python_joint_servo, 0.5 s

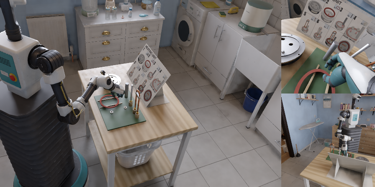R joints -6 13 109 -6 -69 51, 421 -331 64, 13 15 -98, 75 -66 0, 20, tips 15 29 124, 24 65 125, 6 65 125, -10 40 66, -22 39 59. Torso joints 428. Base. Camera -731 -965 1233, 70 28 -65, 44 -89 9
arm.servo_j([-0.107, 0.232, 1.903, -0.113, -1.207, 0.890])
arm.gripper.move(0.020)
arm.move_thumb(0.015, 0.029, 0.124)
arm.move_index(0.024, 0.065, 0.125)
arm.move_middle(0.006, 0.065, 0.125)
arm.move_ring(-0.010, 0.040, 0.066)
arm.move_little(-0.022, 0.039, 0.059)
torso.move(0.428)
base.move(0.000, 0.000, 0.000)

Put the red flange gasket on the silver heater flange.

arm.servo_j([-0.067, 0.218, 1.822, -0.145, -1.181, 0.875])
arm.gripper.move(0.021)
arm.move_ring(-0.010, 0.040, 0.067)
arm.move_little(-0.021, 0.039, 0.060)
